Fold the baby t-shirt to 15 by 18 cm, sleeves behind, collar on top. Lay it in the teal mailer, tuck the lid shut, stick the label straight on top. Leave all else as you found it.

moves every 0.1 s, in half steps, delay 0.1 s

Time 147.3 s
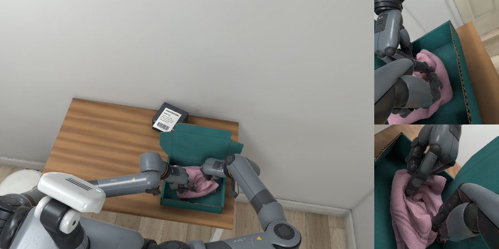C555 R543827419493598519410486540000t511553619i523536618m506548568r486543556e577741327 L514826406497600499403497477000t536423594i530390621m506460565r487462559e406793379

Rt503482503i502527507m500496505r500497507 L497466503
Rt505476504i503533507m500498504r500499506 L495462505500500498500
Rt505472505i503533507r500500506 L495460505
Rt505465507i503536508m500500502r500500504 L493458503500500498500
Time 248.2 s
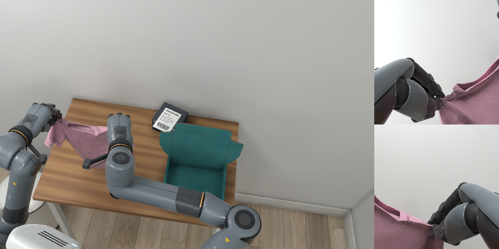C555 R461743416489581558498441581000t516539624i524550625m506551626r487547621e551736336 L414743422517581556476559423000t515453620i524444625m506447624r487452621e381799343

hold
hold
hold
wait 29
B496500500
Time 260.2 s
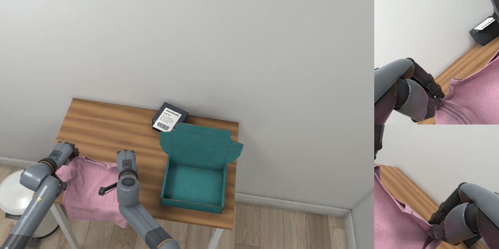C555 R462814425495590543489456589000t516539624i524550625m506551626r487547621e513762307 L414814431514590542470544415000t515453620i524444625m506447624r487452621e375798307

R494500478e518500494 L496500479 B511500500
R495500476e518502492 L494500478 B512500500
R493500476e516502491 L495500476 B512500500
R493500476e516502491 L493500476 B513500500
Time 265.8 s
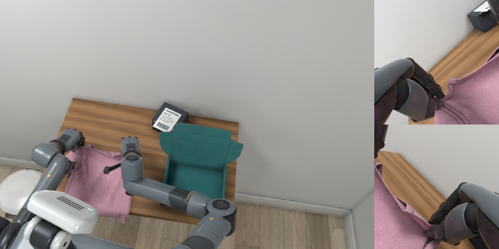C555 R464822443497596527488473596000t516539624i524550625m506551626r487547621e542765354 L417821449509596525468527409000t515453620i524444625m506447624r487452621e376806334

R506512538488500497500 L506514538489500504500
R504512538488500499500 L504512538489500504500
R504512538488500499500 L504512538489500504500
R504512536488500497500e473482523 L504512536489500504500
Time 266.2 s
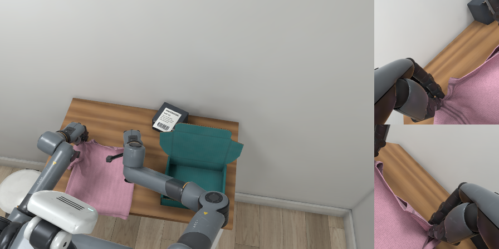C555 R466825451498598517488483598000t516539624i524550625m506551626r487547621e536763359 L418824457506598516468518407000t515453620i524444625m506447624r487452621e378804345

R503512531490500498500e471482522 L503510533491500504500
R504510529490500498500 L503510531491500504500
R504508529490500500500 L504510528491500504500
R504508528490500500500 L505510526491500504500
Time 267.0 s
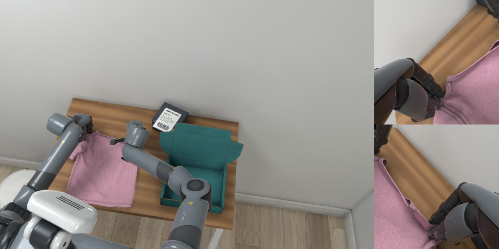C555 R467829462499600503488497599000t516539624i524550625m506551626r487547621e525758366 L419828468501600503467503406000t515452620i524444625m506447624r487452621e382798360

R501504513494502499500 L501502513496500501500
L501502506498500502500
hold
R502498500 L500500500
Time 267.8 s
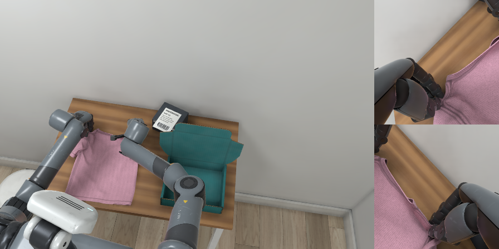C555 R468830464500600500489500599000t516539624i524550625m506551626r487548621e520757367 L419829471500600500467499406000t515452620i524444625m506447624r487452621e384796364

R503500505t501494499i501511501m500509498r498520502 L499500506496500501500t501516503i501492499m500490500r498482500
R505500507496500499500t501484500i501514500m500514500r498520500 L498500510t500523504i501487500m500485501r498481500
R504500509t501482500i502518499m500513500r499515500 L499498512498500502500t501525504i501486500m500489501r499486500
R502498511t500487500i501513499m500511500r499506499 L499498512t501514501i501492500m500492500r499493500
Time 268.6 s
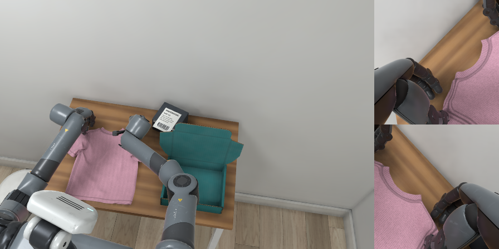C555 R469829469500600497488503599030t517523624i526570625m506570624r485570621e515757368 L418828475499600497467497406030t517477623i526430624m506431624r485430621e385793369

R503494515506500501500 L496494518
R500496508 L498496508
hold
hold
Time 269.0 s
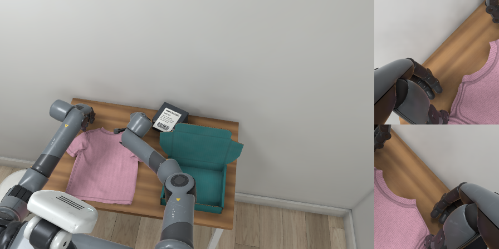C555 R470828471500600500488500599030t517524624i526570625m506570624r485570621e513757369 L418827478499600497467497406030t517476623i526430624m506430625r485430621e386791372

hold
R500490498 L500492500
R500480498 L500484500500502500500
R500472498500498500500 L498478500502504498500
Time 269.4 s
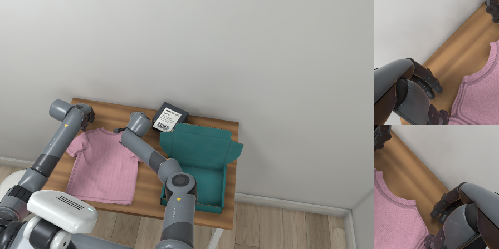C555 R470827471500600500488500599030t517524624i526570625m506570624r485570621e514756369 L418826478499600497467497406030t517476623i526430624m506430625r485430621e386791372

R499470496 L497476497502506498500
R497468493500496500500e521478505 L497474497502508498500
R496466491500494500500 L498472498502510498500
R496466489500494500500 L499472496502510500500
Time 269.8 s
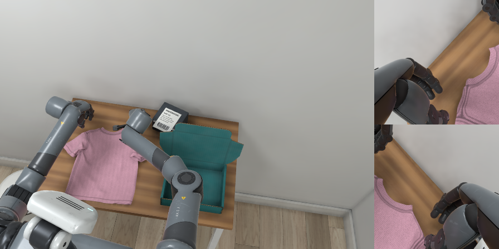C555 R469819470500600500485500599030t517524624i526570625m506570624r485570621e519752369 L417820478500600499461499408030t517476623i526430624m506430625r485430621e383790372

R497468487500494500500 L499472496502512500500
R495470485500492500500 L499472496500514498500
R494472482498490500500 L499472496500516498500
R493472478498488500500 L500474492500518500500
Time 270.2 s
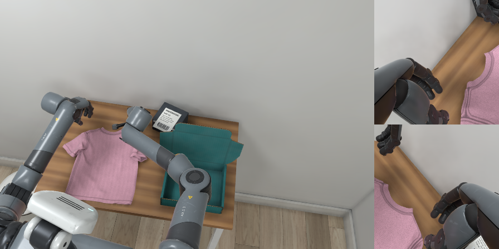C555 R468813466500600500479500598030t517524624i526570625m506570624r485570621e524748369 L417814477500600500451500413030t517476623i526430624m506430625r485430621e381789373

R492472472500484500500 L498474489500522500500
R490472463500482500500 L499474487500524500500
R489474459500480500500 L499474484500526500500
R488476452500476500500e537482488 L498474481500528500500
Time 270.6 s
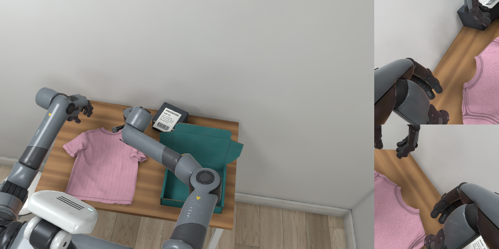C555 R466807460500600500468500595030t517524624i526570625m506570624r485570621e530746367 L417809475500600500438500421030t517476623i526430624m506430625r485430621e379787374

R489478446498474500500e537476488 L498476479500532500500
R488478444498472500500 L499476475498532500500
R485480439500470502500 L499478475498534500500
R483482437500468502500 L497480475500534500500
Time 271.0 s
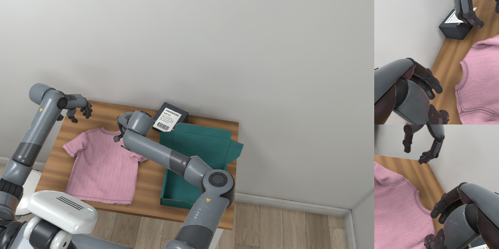C555 R463802448500600501450500586030t517524624i526570625m506570624r485570621e538742364 L416804470500600500421500438030t517476623i526430624m506430625r485430621e376785375

R485486435498468500500 L498482473500534500500
R485488435498468500500 L500486471498534500500
R485490437498470500500 L500486473498534500500
R486492442498470500500e519486488 L499488477498532500500
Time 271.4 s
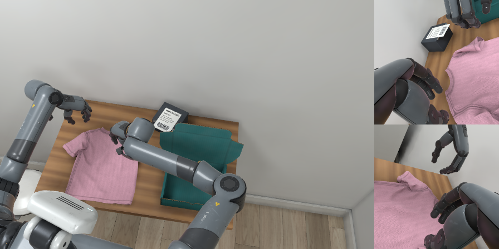C555 R460799434500600501430500572030t517524624i526570625m506570624r485570621e546740360 L416800464499600500408500461030t517476623i526430624m506430625r485430621e373783376

R488494444498472500500e517484489 L499490477498530498500
R489494448498476500500e512488492 L498492479500528498500
R489496457500478500500e512494490 L500492482500522500500
R493498476500486500500e505496497 L500494490500512502500
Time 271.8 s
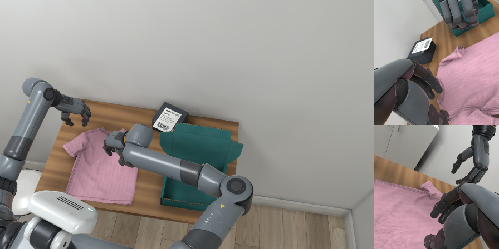C555 R457798422500600500417500556030t517524624i526570625m506570624r485570621e550737358 L416798459500600501401500483030t517476623i526430624m506430625r485430621e372781377

hold
R500500500 L500502500498502500500
hold
hold
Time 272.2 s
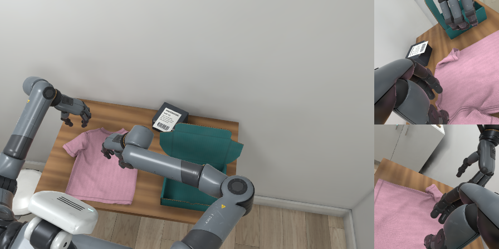C555 R456798420500600500415500553030t517524624i526570625m506570624r485570621e550736357 L416798458500600500401500487030t517476623i526430624m506430625r485430621e372781378

R481508492500496500500t500503500i500497500m500498500r500497500 L496506499500502500500t500501500m500499500r500499500
R463516484500490500500t500504499i500498500m500499500 L494514501500506500500
R449522479500486500500t501509498i500496499m500498500r500498500 L489520504500508500500
R445522478500484500500t500501500i500499500m500501500 L487522503500508500500
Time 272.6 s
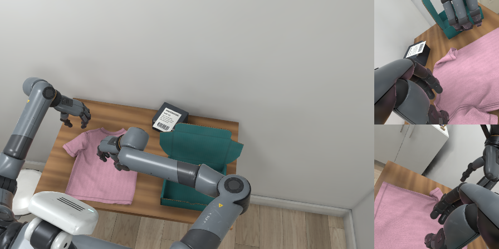C555 R451800418500600500413500549025t517526623i525568625m506569624r486567621e548738359 L415800458500600500400500490031t517477623i526430624m506430625r485429621e372781378

R442524477500482500500t500503500i500497500m500499500 L489524504500510500500
R440526475500482502500t500506499i500496500m500498500 L489524504500510500500
R438528472500482502500t500499500i501500500m500499500 L487524503500510500500
R438530474500482500500t500496501i500502500m500499500 L487526503500512500500
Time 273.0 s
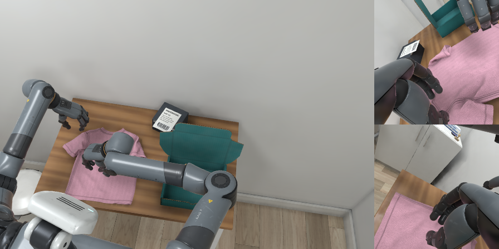C555 R438806412500600500407500536017t517532623i525564624m506567624r486567621e540742363 L412805459500600500400500497031t517477623i526430624m506430625r485429621e371780378

R440530475500484500500e453514518 L487528503500512500500
R442530475500484500500e453510516 L489530504500510500500
R445530478502484500500 L491530502500508500500
R449530479502486500500 L491528502500508500500
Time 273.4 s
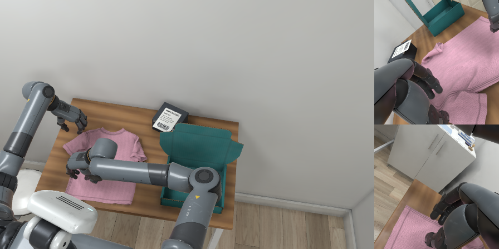C555 R423814407501600500403501522023t517527624i525567624m506567624r486567621e527746368 L409813460500600500400500507031t517477623i526430624m506430625r485429621e372779379

R455528482500488502500 L491528502502508500500
R461530483500490502500 L492528500502506500500
R468530487500492500500 L494528501500504500500
R475528491500494500500 L496528501500504500500
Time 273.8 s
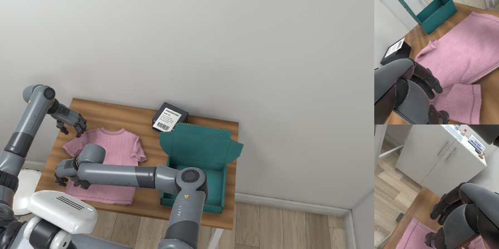C555 R415819403500600500401500515024t517527624i525567624m506567624r486567621e521749370 L408818460500600500401500511031t517477623i526430624m506430625r485429621e373779380

R485526495 L498526500
R491526496502498500500 L500526500
R493524496 L500524500
R495522497500500500500 L500522500
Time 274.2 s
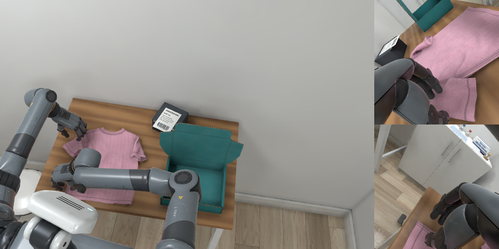C555 R411825402500600500401500512024t517527624i525567624m506567624r486567621e516753370 L407824461500600500401500512031t517477623i526430624m506430625r485429621e374779380

R496522499 L500520500
R496520499 L500518500
R498516500 L500516498
R500514500 L500516498
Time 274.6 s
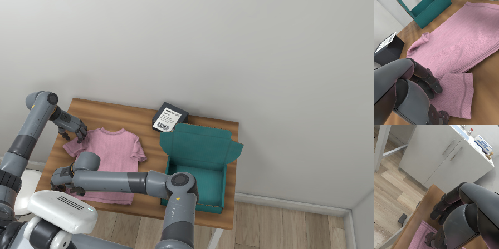C555 R410830402500600500401500513024t517527624i525567624m506567624r486567621e514756369 L407829461500600500401500512031t517477623i526430624m506430625r485429621e375780380

R500514498 L500514500
R500512498 L500510500
R500506500
L500504500
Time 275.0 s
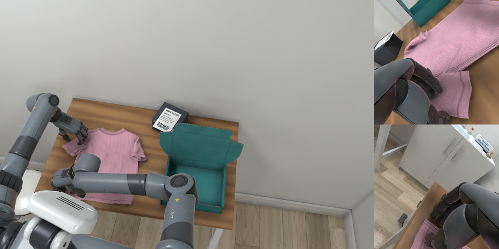C555 R410832402500600500401500513024t517527624i525567624m506567624r486567621e513757369 L407831460500600500401500512031t517477623i526430624m506430624r485429621e375780380

hold
Li500499501
Rt500503500i500498500m500498500r500497500 Lt500497500i500501500m500502500r500503500
R504504501t500504500i500496500m500496500r500495500 L504502499t500495500i500504500m500504500r500506500
R508504500t500504500m500496500 L508504500i500504500m500504500
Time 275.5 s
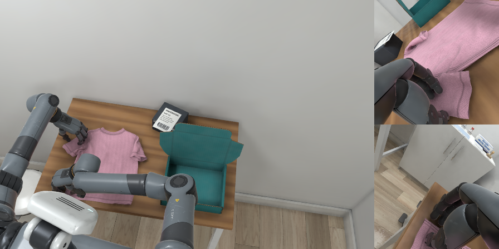C555 R411832402500600500401500513021t517528624i525565625m506565624r486565621e514757369 L408831460500600500401500512027t517475623i525432624m506432624r486432621e375780379

Rt501507499m500499500r500496500 Lt500499500i500499500m500499500r500504500
Rt500501500i500499500m500499500r500499500 L502502500t501490498i500503500m500502500r500504500
Rt500503499i500498500r500496500 Lt502481495i499508498m500504499
Rt501506498i500496499m500498499 Lt502479493i499510497m500506498
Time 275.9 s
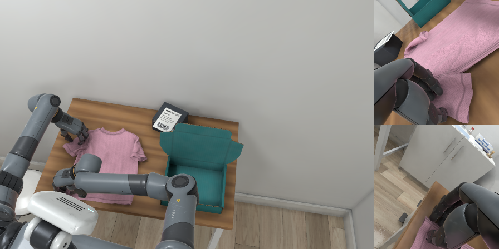C555 R411832402500600500401500513015t517532623i525563624m506563624r486562621e514757368 L409831460500600500401500512018t517469623i525435624m506434624r486437621e376780379

Rt501509497i500495498m500497499 Lt501485495i499509498m500506499r500503500
R504502501t502516495i499492497m500495499r500498500 L502502500t501487495i499509498m500506499r500503500
R506500499t502522491i499488496m500493498 L506500499i499509497m500505499
R504500499t502518492 Lt502489495i499510497m500504499r500503500
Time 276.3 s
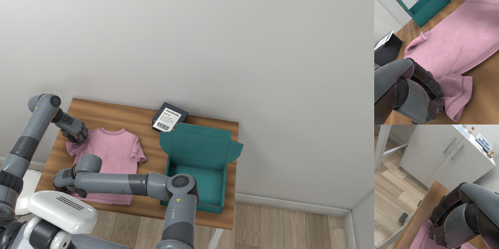C555 R412833402500600500401500513000t518542620i524557623m506560623r486558621e515757368 L409831460500600500401500512000t518455619i525442623m506442622r486440621e376780379

Rt502515493r500498500 Lt502491497i499509497r500503500
Rt502513495 Lt501494498i499508498m500502500r500503500
Rt502511496i499491497r500498500 Lt501496499i499507498m500501501r500503500
Rt502512496m500496499r500498500
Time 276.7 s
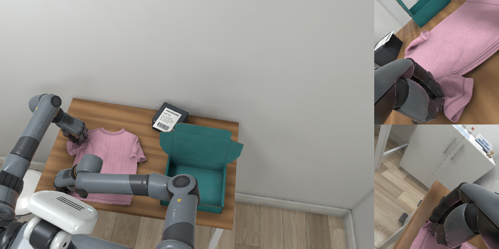C555 R412833402500600500401500513000t517544620i524557623m506558623r487556621e515757368 L409831460500600500401500512000t517455620i525442624m506444622r487444621e376781379

R502500500t503516493i499488495m500494498 L502502498t502487494i499512495m500503499r500502500
R504500501t503517492i499487495 L504502499t503484493i499514495m500504498
Rt503517492i499486495m500493498r500499500 L504502499
Lt503484493
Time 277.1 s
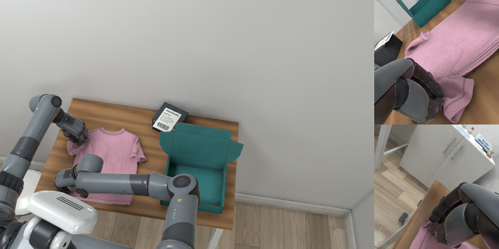C555 R413832402500600500401500513000t517545620i524557624m506558623r487555621e516757368 L410831460500600500401500512000t517454620i524442624m506446622r487445621e376781379

Rt503518492r500499500 L502502500i499514494m500503499r500501500
Rt503519491i499485494m500493497r500498500 Lt504484492i499514494r500502500
Li499514494
R502498498500500502500 L502496500500500502500
R504496499501500506500 L502490500
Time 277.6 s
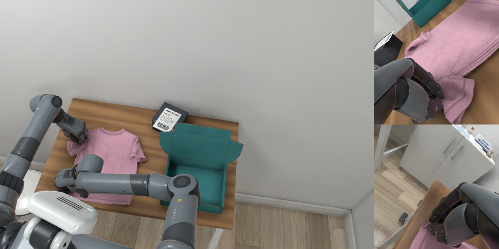C555 R413832402500600500401500513000t517545621i524557624m506557624r487553621e516757368 L410831460500600500401500512000t516453620i524443624m506447622r487447621e376781379

R504494499502500509500 L504484499501500504500m500503499
R506492499500500508500 L509480498501500506500
R506492499500500510500 L511478498501500506500
R508492500501500513500 L515476499501500506500t504484493
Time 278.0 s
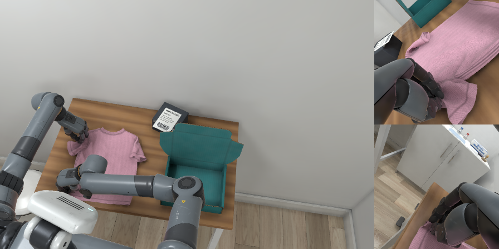C555 R414831401493600501401493513000t517545621i524556624m506556624r487552621e520758367 L412827460496600501401496512000t516453619i524443624m506447622r487447621e376781379

R511492498503500513500 L517478498502500509500
R511490498503500513500e526502491 L519478498502500511500i499514495
R511490498501500515500e524500493 L521480498500500510500i499515494m500504498r500501500
R510494500501500515500 L523480497500500510500t504484492
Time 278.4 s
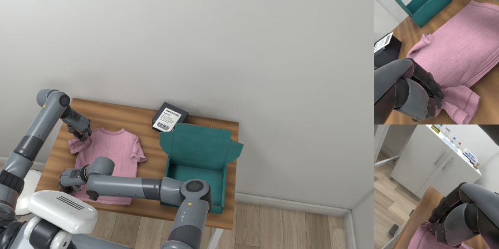C555 R416829401482598503402482512000t517545621i524556624m506556624r487552621e526759365 L415822459488599501401488512000t516452620i524444624m506447622r487448621e377780380

R511496498501500515500 L525484497502502509500i499515494m500505499
R511496498501500515500 L527486498502502509500
R509494498501500513500 L526488495500500508500m500505498r500501500
R509496498502500511500 L523490497500500508500t504483492i499515494
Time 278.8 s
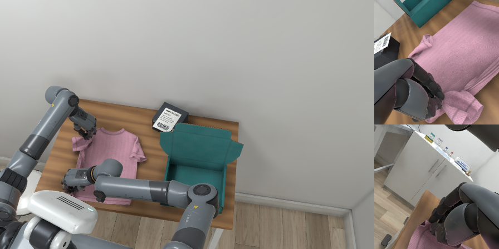C555 R417828401473596503405473512000t517545621i524556624m506556624r487552621e530761363 L420819459482598503402482513000t516452620i524444624m506447623r487448621e378780381

L515494499
R502500500500500502500 Lm500505498
Lt505482491r500501500
hold
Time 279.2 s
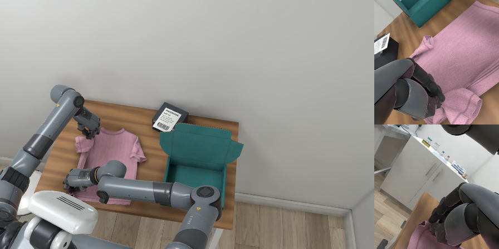C555 R418827401469595504406469512000t517545621i524556624m506556624r487552621e532761362 L422818459479598503403479513000t516451620i524448623m506446624r487449621e380779382

Li499512495m500507497
Lr500499500
hold
Li499513494
L496500499t505485493i499512495m500506497r500499500
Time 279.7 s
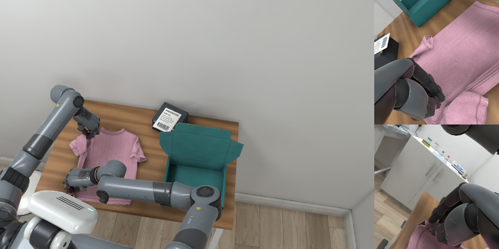C555 R418827401469595504406469512000t517545621i524556624m506556624r487552621e532761362 L422818459479598503403479513000t515451620i524447624m506446624r487449621e380779382

L484500497499500494500t503498498i500503498m500499499r499493500
L471500494499500487500t501518503i501487501m500487501r499487500
L460502493499500485500t500522504i502482501m500481502r499484500
L459504493497500485500t500524504i501486501m500485501
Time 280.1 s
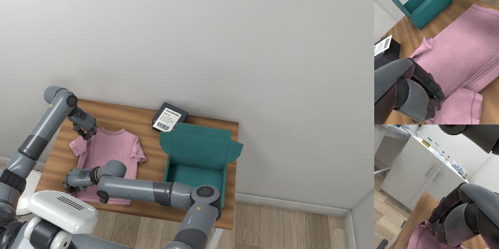C555 R418827401469595504406469512000t517545621i524556624m506556624r487552621e532761362 L418818458485599502402485513001t516458621i525442624m506439624r486440621e377780380

L458504495498500483500t501516502i501490500m500492500r499491500
L462508494499500485500r499494500
L469510493498500489500
L475512494498498491500
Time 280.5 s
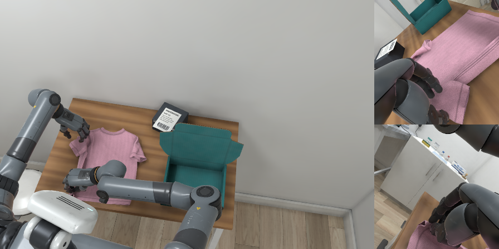C555 R418827401469595504406469512000t517545621i524556624m506556624r487552621e532761362 L409820456498600501401498513034t517478624i526428624m506428625r485428621e372782377

L484514497t500501500
L495518497
L498522498
L498526498
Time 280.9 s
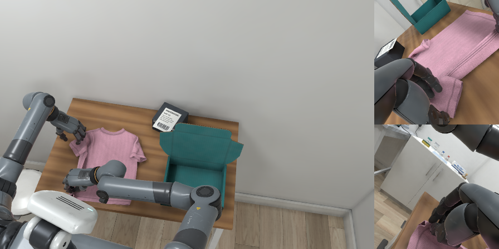C555 R418827401469595504406469512000t516545621i524556624m506556624r487552621e532761362 L407824456500600500401500512035t517479624i526428624m506428625r485427621e371782375

L498528500
L500526500
L500524500
L500520498
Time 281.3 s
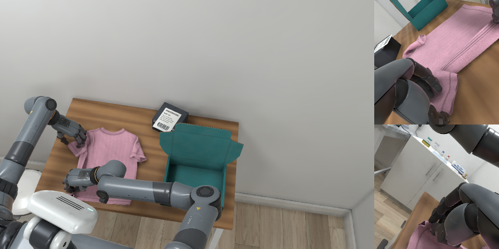C555 R418827401469595504406469512000t516545621i524556624m506556624r487552621e532761362 L407830456500600500401500512035t517479624i526428624m506428625r485427621e372783375

L500510498
hold
Lm500499500
hold
Lt500495500i500503500m500503500r500504500
L502504500t500494500i500504501m500504501r500506500
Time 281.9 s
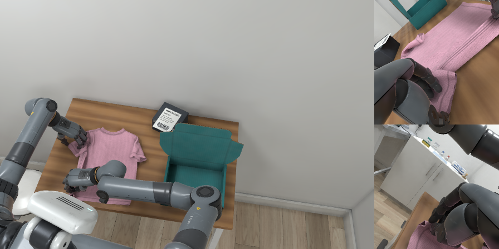C555 R418827401469595504406469512000t516545621i524556624m506556624r487552621e532761362 L407831456500600500401500512034t517479624i526428624m506428624r485427621e372784375

L504504501
Lt500499500i500502500m500501500
Lt501489497i500506498m500503499r500505500
Lt502481494i499510497m500506498
